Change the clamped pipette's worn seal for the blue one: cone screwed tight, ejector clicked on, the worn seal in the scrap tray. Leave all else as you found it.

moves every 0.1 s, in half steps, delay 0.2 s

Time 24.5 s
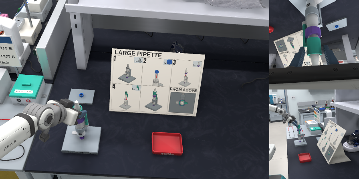C547 R466694401533567566411500545048e411630279

R500500500500500500460
R500500500500500500460
R500500500500500500460
R500500500500500500461
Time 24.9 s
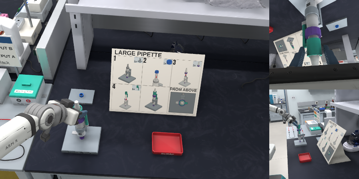C547 R466694401533567566411500545039e411630279

hold
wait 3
R500494500
R500488500
R499478498
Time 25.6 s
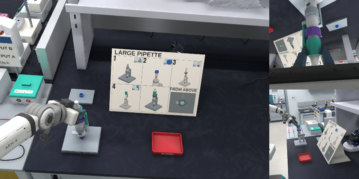C547 R466693401533567566411500545034e411630279

R500470500
R500456500
R500440500
R500422500
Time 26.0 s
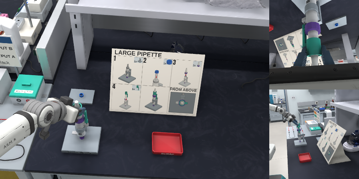C547 R466687400533567566411500545034e411631277

R504412500501502502500
R525424501505508509500
R547448500507518519500
R575478502513528529500
